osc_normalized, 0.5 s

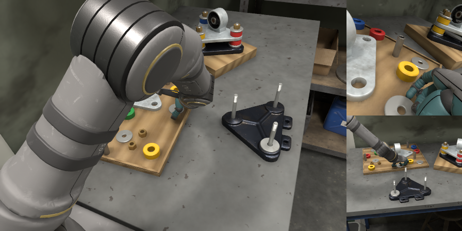R 532 13 11, -5 40 -91, 99 13 0, 27, tips 13 12 91, 14 66 92, 5 37 62. Base. Camera 12 -246 516, 66 34 -67, 41 -91 -6

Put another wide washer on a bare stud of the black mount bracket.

[-0.005, 0.011, -0.020, 0.000, 0.000, 0.000, 0.78, 0.000, 0.023, -0.003, 0.002, -0.031, -0.005, 0.000, 0.000, -0.019, 0.000, 0.000, 0.000]
